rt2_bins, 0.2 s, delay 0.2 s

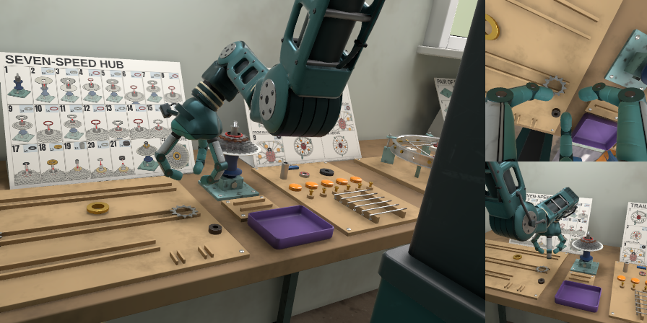R 472 -23 69, 1 0 -100, -18 -98 0, 44, tips 0 -31 137, 26 15 137, -26 15 137. Base. Camera -198 317 367, 79 -53 -32, -52 -84 11

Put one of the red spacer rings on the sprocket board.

0 141 106 156 128 127 113 177 128 128 127 128 128 128 128 128 128 128 128 128
